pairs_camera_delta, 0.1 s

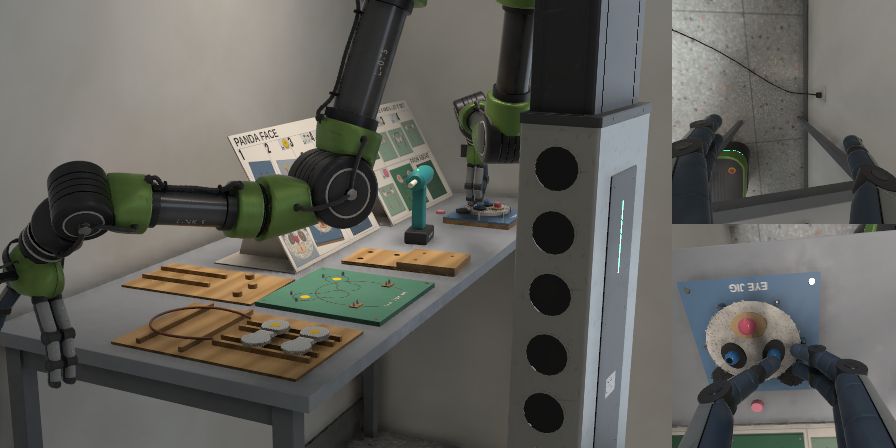R 349 -62 2201, 1 97 24, -43 22 -88, 11, tips 0 -12 143, 12 15 146, -12 16 147. L -404 171 1170, -16 97 19, -81 -24 53, 126, tips 0 75 145, 12 -74 147, -12 -74 147. Base. Camera 495, 0 -97 -23

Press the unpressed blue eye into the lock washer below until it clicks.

R: position x=-1 y=+9 z=+0 rotation rx=-0.8 ry=-0.1 rz=+0.3 grip=+8 thumb thumb_x=+0 thumb_y=-8 thumb_z=+3 index index_x=+0 index_y=+0 index_z=+0 middle middle_x=+0 middle_y=+0 middle_z=+0 | L: position x=+0 y=-1 z=+1 rotation rx=-0.1 ry=+0.0 rz=+0.1 | base forward=+0 left=+0 turn_left=+0.0
